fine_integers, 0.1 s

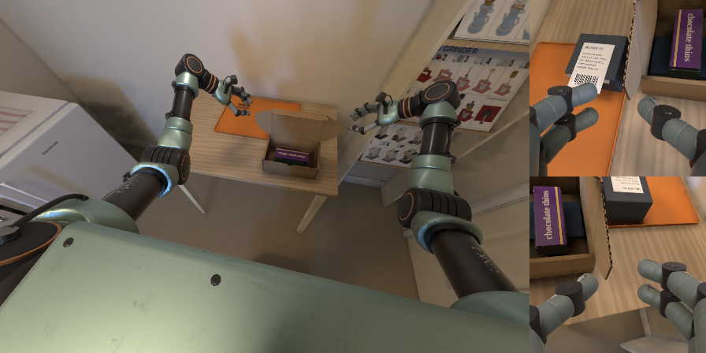R 708 -206 227, 30 65 -70, 95 -17 26, 32, tips 0 -25 145, 12 24 147, -12 24 146. L 707 213 227, 31 -65 -70, -95 -18 -26, 32, tips 0 25 145, 12 -25 146, -12 -24 146. Base. Head 12 58. Camera 123 14 685, 52 11 -85, 21 -98 0
70837,-20617,22662,-19424,-18167,-10369,3186,0,-2480,14550,1152,2417,14670,-1151,2414,14644,70701,21269,22711,19532,-18024,10480,3214,0,2510,14528,1151,-2468,14595,-1151,-2360,14614,0,0,0,2102,10120

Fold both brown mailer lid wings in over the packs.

70927,-18662,20490,-19470,-17990,-10298,3191,0,-2536,14566,1152,2490,14680,-1152,2453,14639,71071,19295,20594,19484,-18085,10260,3228,0,2520,14526,1152,-2484,14594,-1151,-2304,14611,4,7,1,2097,10120
